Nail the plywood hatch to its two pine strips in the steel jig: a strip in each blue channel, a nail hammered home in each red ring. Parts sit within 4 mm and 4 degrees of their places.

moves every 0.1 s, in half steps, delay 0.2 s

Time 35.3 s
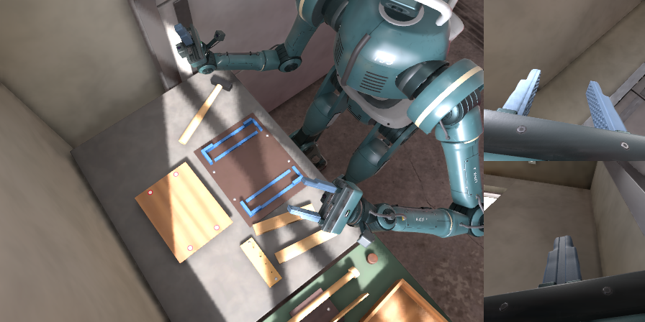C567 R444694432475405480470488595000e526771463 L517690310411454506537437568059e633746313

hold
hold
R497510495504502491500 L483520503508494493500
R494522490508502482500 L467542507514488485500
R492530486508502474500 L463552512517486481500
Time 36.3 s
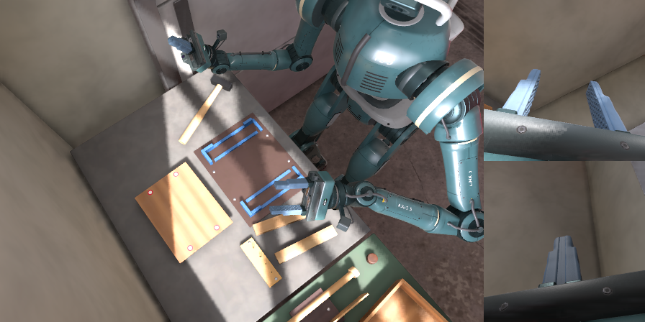C567 R440704428445422471469488594000e537773466 L506708315404478485509421560059e629742308

R489538485514504469500 L490564515499494470500
R489538485514502469500 L493562516497496471500
R489538488514500469500 L496560514496496470500
R490538490514500469500 L501560513496496470500
R491540489514502469500 L504558511495498471500
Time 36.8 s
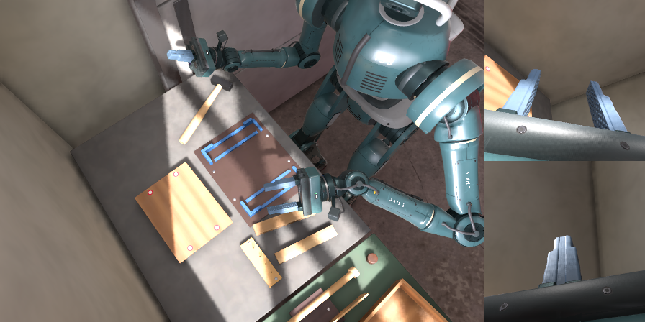C567 R436715424423446465467486593000e543773470 L503725319402504479484422561059e626738305

R493542488514502469500 L506558510493500472500
R496544489514500469500 L509556508492502470500
R495544491514500469500 L511554507492502470500
R498544492514500469500 L512552505491502473500
R499546491516500468500 L515552503491504473500
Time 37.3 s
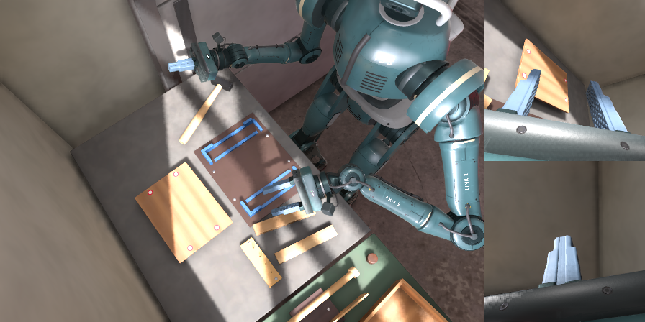C567 R434726421411476460463484592000e543772474 L505740322407529478464434566059e624734302

R502546492516498468500 L517550502490504471500
R505546493514498469500 L519548501490504471500
R506548494514498469500 L520546498491506473500
R508550493516496468500 L522544494491506473500
R509550495517496469500 L525542495491506473500
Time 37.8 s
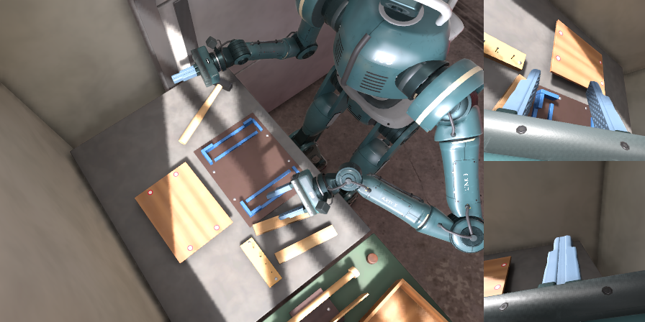C567 R435739419410509458457484589000e539771478 L509754322416550478452451573059e623731300

R510548497517496469500 L527542494491506473500
R512548497517494469500 L529540490491508473500
R513548499515494470500 L529538486491508473500
R513548499515494470500 L530536485491508473500
R514546501516492468500 L532536484493510472500
